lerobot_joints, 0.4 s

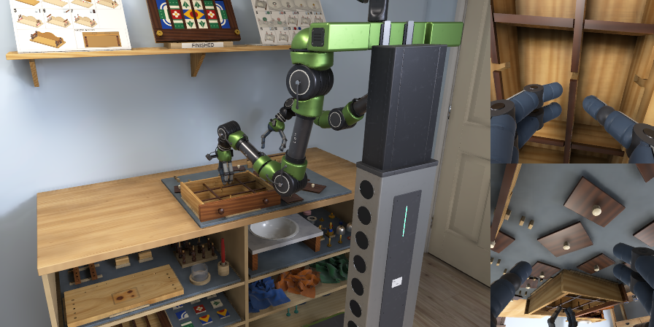R joints -8 48 49 43 -75 156, 707 -1 138, -32 38 -87, -77 -64 1, 83, tips 0 -51 146, 12 49 147, -12 50 146. L joints 20 5 114 10 -88 161, 490 361 92, -12 2 -99, 99 0 -12, 21, tips 0 20 145, 12 -18 147, -12 -18 147. Torso joints 676. Base. Camera -1008 996 723, 85 -42 -32, -44 -90 -1
{"right_j1.pos": -7.9, "right_j2.pos": 47.6, "right_j3.pos": 48.9, "right_j4.pos": 43.4, "right_j5.pos": -74.5, "right_j6.pos": 155.7, "right_grip.pos": 66, "right_thumb_x.pos": 0.0, "right_thumb_y.pos": -51.0, "right_thumb_z.pos": 145.6, "right_index_x.pos": 11.5, "right_index_y.pos": 49.3, "right_index_z.pos": 147.0, "right_middle_x.pos": -11.5, "right_middle_y.pos": 49.7, "right_middle_z.pos": 146.4, "left_j1.pos": 20.4, "left_j2.pos": 5.1, "left_j3.pos": 114.5, "left_j4.pos": 10.2, "left_j5.pos": -87.6, "left_j6.pos": 161.5, "left_grip.pos": 16, "left_thumb_x.pos": 0.0, "left_thumb_y.pos": 19.5, "left_thumb_z.pos": 145.0, "left_index_x.pos": 11.5, "left_index_y.pos": -18.3, "left_index_z.pos": 146.9, "left_middle_x.pos": -11.5, "left_middle_y.pos": -17.9, "left_middle_z.pos": 146.9, "t1.pos": 675.7, "forward.pos": 0.0, "left.pos": 0.0, "turn_left.pos": 0.0}

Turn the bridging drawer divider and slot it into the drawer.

{"right_j1.pos": -7.9, "right_j2.pos": 47.7, "right_j3.pos": 48.7, "right_j4.pos": 43.4, "right_j5.pos": -74.4, "right_j6.pos": 155.7, "right_grip.pos": 67, "right_thumb_x.pos": 0.0, "right_thumb_y.pos": -51.3, "right_thumb_z.pos": 145.6, "right_index_x.pos": 11.5, "right_index_y.pos": 49.7, "right_index_z.pos": 147.0, "right_middle_x.pos": -11.5, "right_middle_y.pos": 50.4, "right_middle_z.pos": 147.1, "left_j1.pos": 18.3, "left_j2.pos": 13.4, "left_j3.pos": 107.2, "left_j4.pos": 9.8, "left_j5.pos": -86.9, "left_j6.pos": 163.6, "left_grip.pos": 16, "left_thumb_x.pos": 0.0, "left_thumb_y.pos": 19.6, "left_thumb_z.pos": 145.0, "left_index_x.pos": 11.5, "left_index_y.pos": -18.4, "left_index_z.pos": 146.9, "left_middle_x.pos": -11.5, "left_middle_y.pos": -18.0, "left_middle_z.pos": 146.9, "t1.pos": 675.7, "forward.pos": 0.0, "left.pos": 0.2, "turn_left.pos": 0.0}
